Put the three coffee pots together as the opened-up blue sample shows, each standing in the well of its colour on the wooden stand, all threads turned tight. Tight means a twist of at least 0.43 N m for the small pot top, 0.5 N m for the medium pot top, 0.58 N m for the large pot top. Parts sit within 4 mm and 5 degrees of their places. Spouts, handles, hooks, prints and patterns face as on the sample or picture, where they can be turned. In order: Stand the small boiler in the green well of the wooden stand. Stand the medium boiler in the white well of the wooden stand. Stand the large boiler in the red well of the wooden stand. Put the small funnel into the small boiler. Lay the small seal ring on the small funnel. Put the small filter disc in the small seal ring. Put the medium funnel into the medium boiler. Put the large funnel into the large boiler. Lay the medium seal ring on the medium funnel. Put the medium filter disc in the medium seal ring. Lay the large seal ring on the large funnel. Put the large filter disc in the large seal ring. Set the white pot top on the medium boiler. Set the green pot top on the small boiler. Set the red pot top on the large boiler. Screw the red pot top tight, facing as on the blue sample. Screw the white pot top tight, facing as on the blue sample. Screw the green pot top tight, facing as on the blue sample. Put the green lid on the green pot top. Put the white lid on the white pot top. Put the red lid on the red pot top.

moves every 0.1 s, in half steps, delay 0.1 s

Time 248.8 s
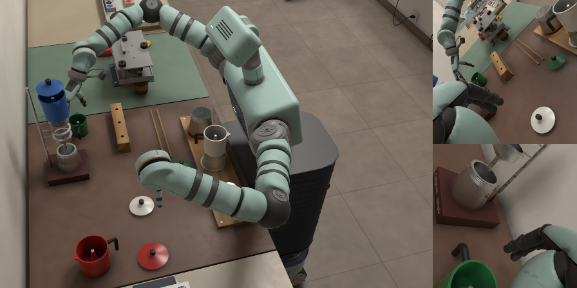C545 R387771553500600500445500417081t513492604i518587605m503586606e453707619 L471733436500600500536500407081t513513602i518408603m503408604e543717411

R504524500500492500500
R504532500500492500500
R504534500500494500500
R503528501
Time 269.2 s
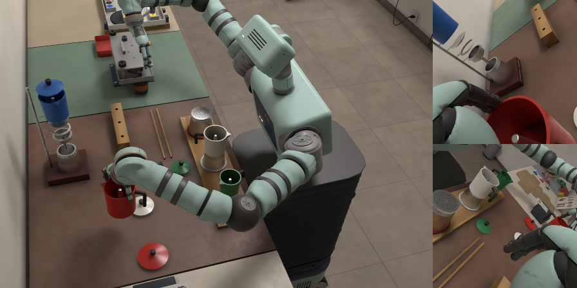C545 R448733582500600500536500407081t513492604i518586605m503587605e498705639 L446750452500600499566500425081t513508604i518411604m503414605e527727415

L543472584502538499500
L543472584500536500500
L543470584500536500500
L544470582501536497500
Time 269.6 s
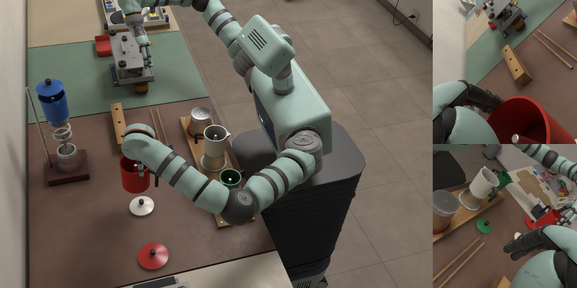C545 R448733582500600500536500407081t513492604i518586605m503587605e498705639 L455744470499600499542500409081t513508604i518411604m503414605e524725418

L544470582501536497500
L542470582500536500500t499475503
L541470580500536500500
L541470580502536499500
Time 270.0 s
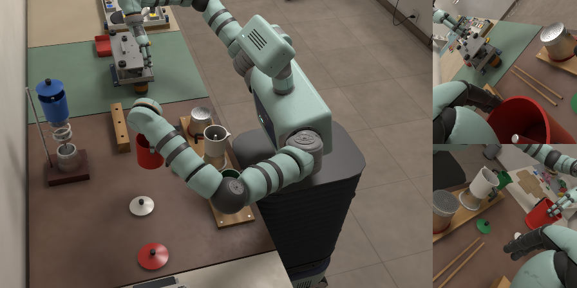C545 R448733582500600500536500407081t513492604i518586605m503587605e498705639 L464738489500600499515499401081t513508604i518411604m503414605e518721425

L541470580502536499500
L543472580500536500500
L543472580500536500500
L543470580502536499500
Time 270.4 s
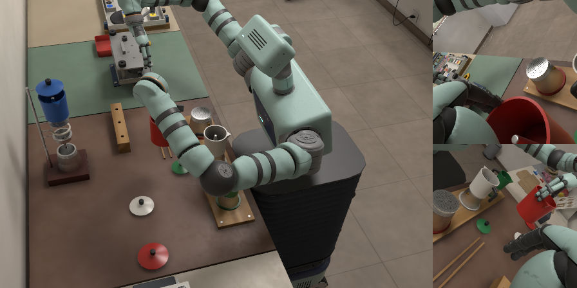C545 R448733582500600500536500407081t513492604i518586605m503587605e498705639 L473732507500600499487499401081t512509604i518412605m503414605e512717435

L543470580502536499500
L543470578500536500500
L541470579500536500500t502475503i499516503
L541470580503536501500
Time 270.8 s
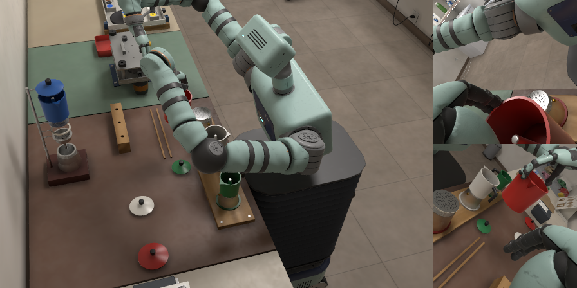C545 R448733582500600500536500407081t513492604i518586605m503587605e498705639 L482727525500600499460499408081t512509604i518412605m503414605e506712450

L543472580503536501500
L543472578500536500500
L543482578500534500500
L542496576502534499500
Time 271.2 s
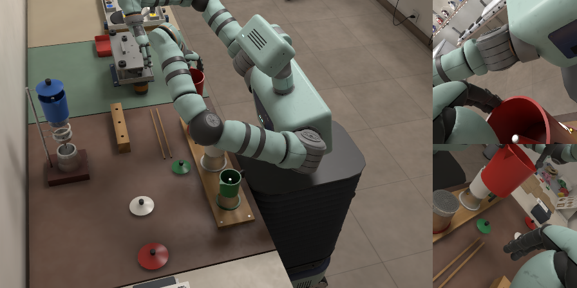C545 R448733582500600500536500407081t513492604i518586605m503587605e498705639 L491721543500600499436500423081t513508604i517413605m503414605e505706469

L531530554502536499500
L520564531501536502500
L511572513501536502500
L504566500500536500500t499475503
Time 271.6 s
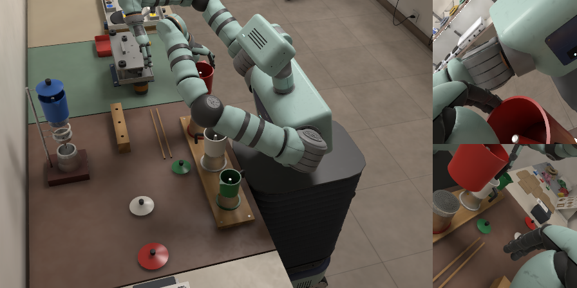C545 R448733583500600500536500407081t513492604i518586605m503587605e498705639 L498728556500600500417500444081t513508604i517413605m503414605e504707483

L504546499500532500500
L504520499501518502500
hold
L505496496500500500500
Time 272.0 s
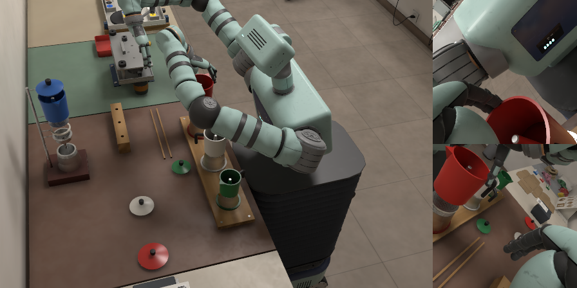C545 R448733582500600500536500407081t513492604i518586605m503587605e498705639 L498739557500600500407500464081t512508604i517413605m503414605e504711487

hold
hold
hold
L504496500
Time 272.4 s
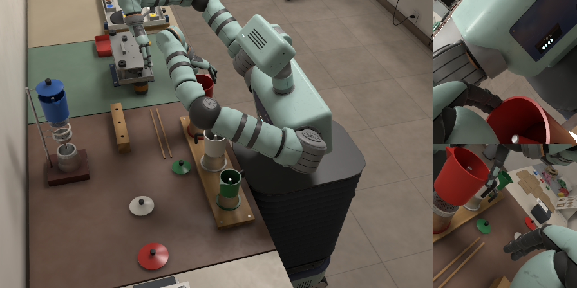C545 R448733582500600500536500407081t513492604i518586605m503587605e498705639 L498739557500600500407500464081t512509604i517413605m503414605e504711487

L504502499
L503512497
L502512495500498500500
L503504497
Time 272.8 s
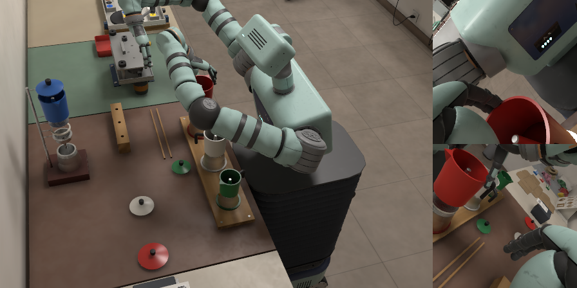C545 R448733582500600500536500407081t513492604i518586605m503587605e498705639 L498741557500600500407500464081t512509604i517413605m503414605e503713486

hold
hold
Li500514503m501512501
hold
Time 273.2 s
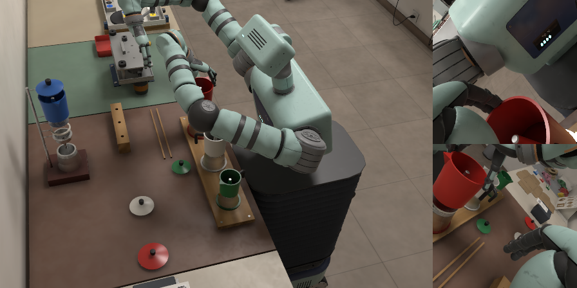C545 R448733582500600500536500407081t513492604i518586605m503587605e498705639 L498742557500600500407500463081t512509604i517413605m503414605e503713486

L503496497
L502496495
hold
hold
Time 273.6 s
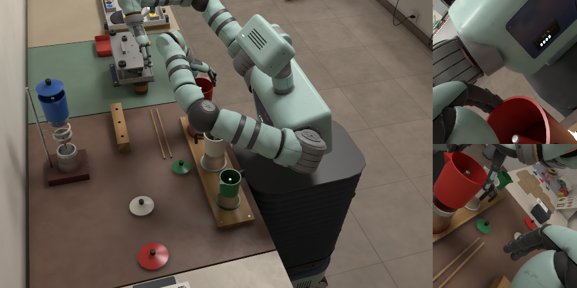C545 R448733582500600500536500407081t513492604i518586605m503587605e498705639 L497742556500600500407500463081t512509604i518413605m504414606e503713486

hold
L506516498
L508534499498500501500
L508536499
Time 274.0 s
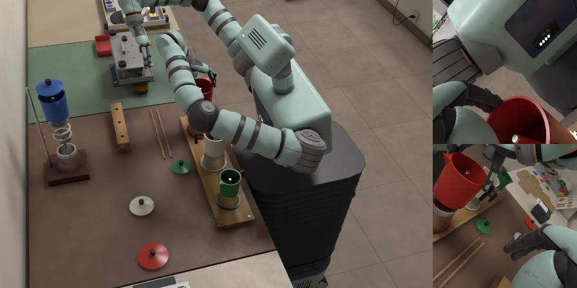C545 R448733582500600500536500407081t513492604i518586605m503587605e498705639 L498744556500600500407500463081t512509604i518413605m504414606e502714485

L508528499497500499500
L507518497t501475503
L506510498
L503506497
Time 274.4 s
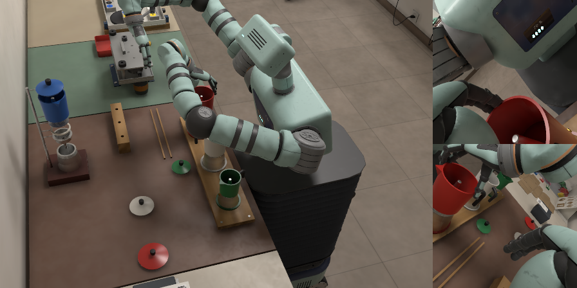C545 R448733582500600500536500407081t513492604i518586605m503587605e498705639 L499751556501600498407500463081t512509604i518413605m504414606e501719485

L503504497
L504500499
hold
hold
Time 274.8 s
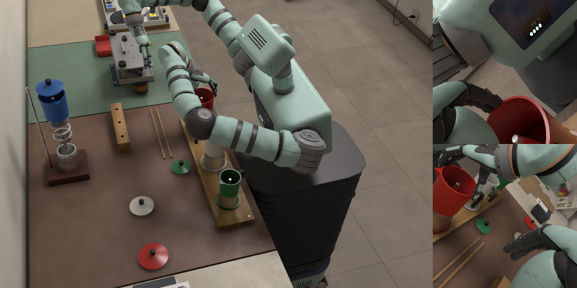C545 R448733582500600500536500407081t513492604i518586605m503587605e498705639 L499753556501600498407500463081t512509604i518413605m504414606e501720484

R518504502500504500500 Lt501488503i500507502m500506501
R533512509500510500500 Lt501500500i500501500m500501500
R546518514500512500500 L504496499t500501500i500499500m500499500
R553522516500510500500 Lt500501500i500499500m500498500
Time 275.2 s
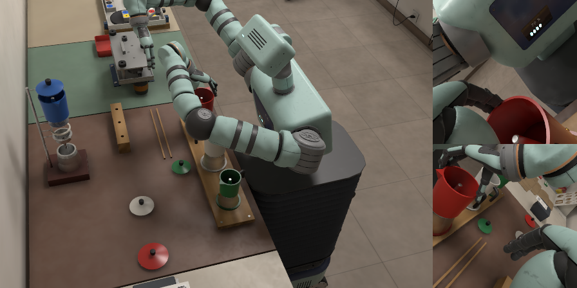C545 R452735584500600500532500405081t513492604i518586605m503587605e501706642 L499753556501600498407500463081t512511603i518412604m503414606e501720484

R555524515500510500500 L501494497t500501500i500498500m500498500
R555522515500512500500 L501492497i500498499m500497499
R548518514500512500500 L504486499t500506497i500492496m500492496
R536514510500510500500 L504478499t500508496i500488493m500490495
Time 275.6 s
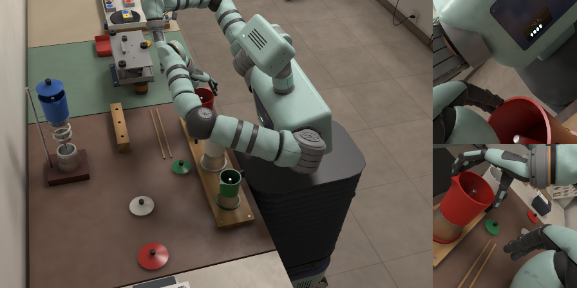C545 R464741587499600500523500403081t513492604i518586605m503587605e512711651 L499752556501600498407500463081t512512603i518410604m503411605e501719484

R519506505 L503468497i500490494m500493496
L500460496500498500500i500495496
L495460487500486500500
L488466475501472502500
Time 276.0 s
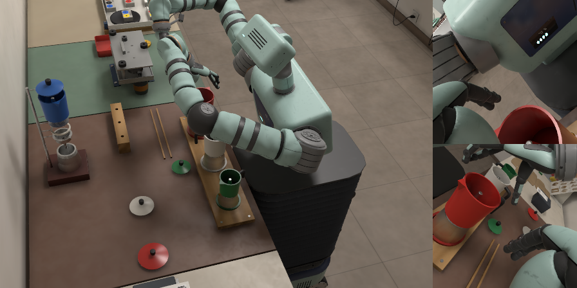C545 R467743589499600500520500402081t513492604i518586605m503587605e517714653 L498745556501600498408500461081t512519599i518403601m503403601e502715485

L477480455501466502500t500499500
L466492440502466499500e493518436
L460496434502468499500e498518432
R504498499 L456498431500468500500i500497498e501516435
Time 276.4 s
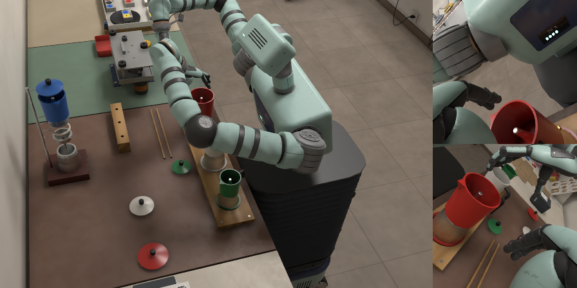C545 R467743588500600500520500402081t513492604i518586605m503587605e517713653 L491741545501600499421500439081t513519599i518404601m503403601e501716473

L456498431498466501500e505514436
L458496430498466501500
L458498430500468500500
L458498430501468502500
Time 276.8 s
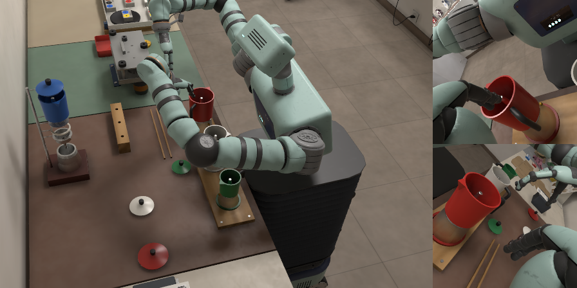C545 R467743589500600499520500402081t513492604i518586605m503587605e517714653 L481742530501600499439500421081t512518599i517404601m503403601e502719458

L459496432501466502500
L460496436501466502500
L465498443498468501500
L471498451498468501500
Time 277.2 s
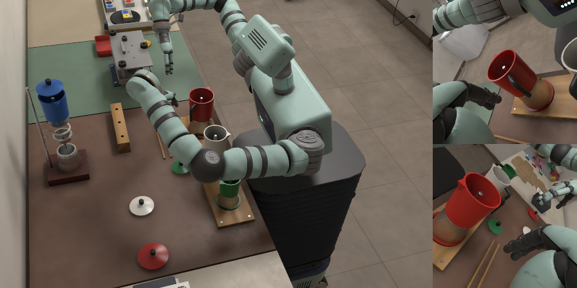C545 R467743588500600500520500402081t513492604i518586605m503587605e517714653 L471742516500600500461500408081t512518599i517404601m503403601e506720446

L479496461500466500500
L484496470501468502500
L491498482501482502500
hold
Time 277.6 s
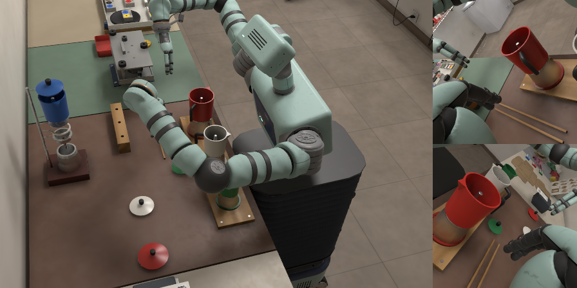C545 R467743588500600500520500402081t513492604i518586605m503587605e517714653 L466742508500600500484500401081t512518599i517404601m503403601e509721438

hold
hold
L504496499
R503494497
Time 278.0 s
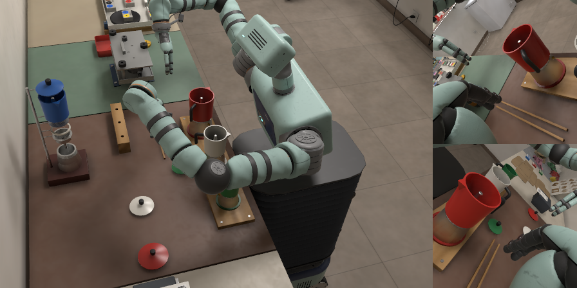C545 R467743589500600500520500402081t513492604i518586605m503587605e517714653 L466742508500600500485500401081t512518599i517404601m503403601e509722438

R506486498e497484499 L506486498e503486503
R506472500e502466499 L506470500499500503500e509466507
R507458502e504448499 L509456501e515448511
R507448502e503440497 L509450501e516442515
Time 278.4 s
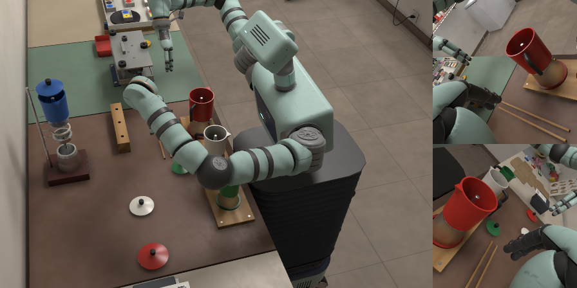C545 R468739589500600500520500402081t513492604i518586605m503587605e518710653 L466737508499600500485499401081t512518599i517404601m503403601e510718438

R504442499501500502500e500440496 L504444500e515436518
R501448497e498446494 L501448497e513442517
R501460497e499454496 L501460497e510454515
R501466497e499460498 L501468497e509462514
